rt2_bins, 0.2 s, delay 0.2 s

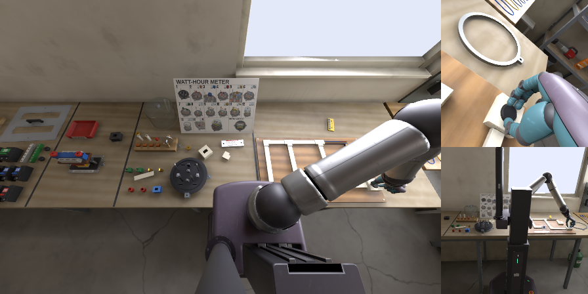R 192 -590 901, 0 0 -100, 1 -100 0, 20, tips 15 30 122, 23 64 124, 6 66 123, -10 40 64, -21 39 58. Base. Head 0 63. Camera 3 154 1657, 45 0 -89, 0 -100 0

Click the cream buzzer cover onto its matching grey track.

0 139 150 143 127 128 134 82 128 127 128 128 129 128 128 128 128 128 128 128 128 128 128 128 128 128 128 128
